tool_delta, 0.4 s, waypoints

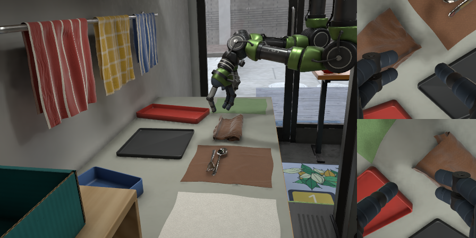R 210 364 1439, -9 100 -1, 52 3 -85, 43, tips 0 -31 146, 12 29 146, -12 29 147. L 139 364 1155, -7 100 6, -84 -3 -54, 43, tips 0 31 146, 12 -30 146, -12 -30 147. Base. Camera 515, -2 33 94, 100 6 0

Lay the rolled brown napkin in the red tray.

R512498512506493559502t500498500i500501500m500501500 L512500513495492443501t500502500i500499500m500499500 B500500500
